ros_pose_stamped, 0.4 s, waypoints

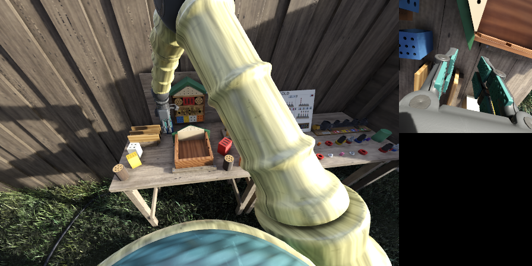R 800 -1 137, -1 0 -100, -99 15 1, 38. Base. Camera 130 -22 669, 72 -20 -67, -27 -96 0
pose: {position: {x: 0.7997, y: -0.0013, z: 0.1373}, orientation: {x: 0.652, y: -0.758, z: -0.004, w: 0.001}}
gripper: {position: 0.0379}
base: {forward: 0.0000, left: 0.0000, turn_left: 0.000}

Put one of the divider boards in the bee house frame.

pose: {position: {x: 0.8083, y: 0.0929, z: 0.1360}, orientation: {x: 0.653, y: -0.758, z: -0.006, w: 0.002}}
gripper: {position: 0.0306}
base: {forward: 0.0004, left: 0.0000, turn_left: 0.000}
